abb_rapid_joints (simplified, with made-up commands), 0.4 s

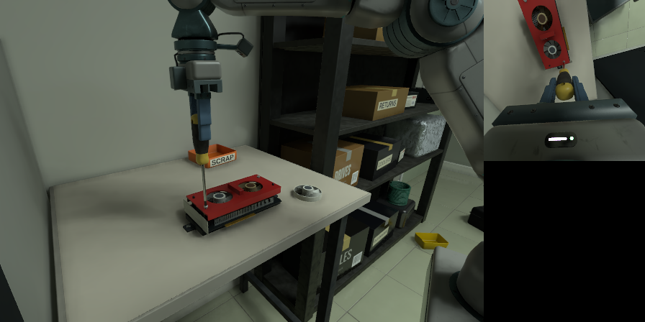R joints -15 31 19 60 -9 91 -33, 571 246 219, -1 0 -100, -90 43 1, 31. Torso joints 342. Base. Camera 229 559 332, 58 -74 -35, -78 -62 0
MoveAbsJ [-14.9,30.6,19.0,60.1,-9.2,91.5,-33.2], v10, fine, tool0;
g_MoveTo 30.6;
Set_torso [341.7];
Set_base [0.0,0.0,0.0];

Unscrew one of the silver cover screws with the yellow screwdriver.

MoveAbsJ [-9.7,31.7,28.5,60.8,-14.2,91.3,-80.6], v100, fine, tool0;
g_MoveTo 0.3;
Set_base [-0.1,0.0,0.0];
